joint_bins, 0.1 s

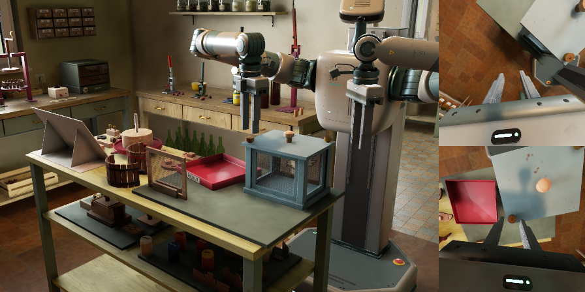R joints 111 30 -95 101 -71 92 91, 575 -116 237, 0 0 -100, 34 94 0, 44. L joints 111 46 -91 115 109 -97 28, 521 223 241, 1 0 -100, -67 -74 -1, 44. Torso joints 539. Base. Camera 1662 681 611, -72 -62 -31, -65 76 -1

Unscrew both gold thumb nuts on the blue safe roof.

131 127 123 128 131 125 168 88 130 122 129 134 130 131 124 87 128 128 128 128
